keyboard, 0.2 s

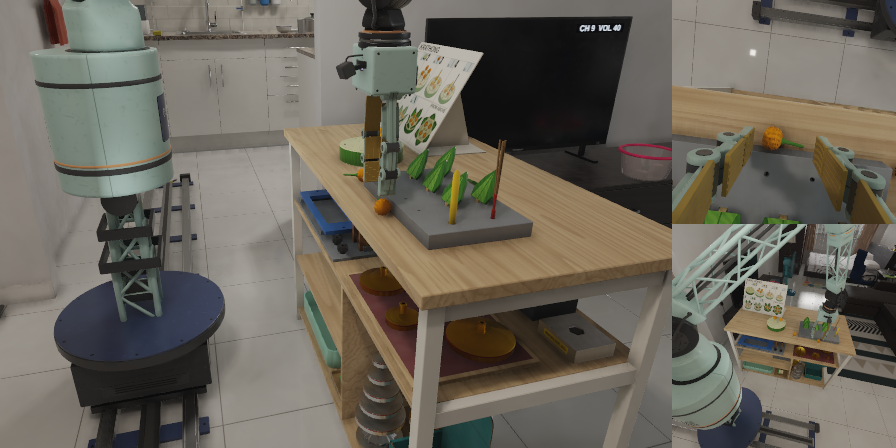R 83 305 932, 0 100 0, -27 0 96, 74. Camera 1119, 0 40 92, 100 0 0

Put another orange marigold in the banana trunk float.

> f16
